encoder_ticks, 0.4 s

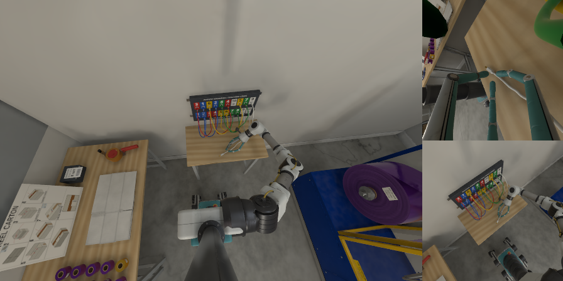R joints 45 49 -63 65 -65 81 -109, 493 -187 50, -24 69 -68, 23 -64 -73, 21, tips 0 -17 199, 15 8 200, -14 8 200. Torso joints 433. Base. Camera 45 -15 1138, 44 -3 -90, -9 -100 0
2563,2606,1332,2783,1307,2972,803,21,0,-17,199,15,8,200,-14,8,200,433,0,0,2048

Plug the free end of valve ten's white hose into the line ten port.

2533,2612,1336,2815,1308,2924,829,21,0,-17,199,15,8,200,-15,8,200,433,0,0,2048
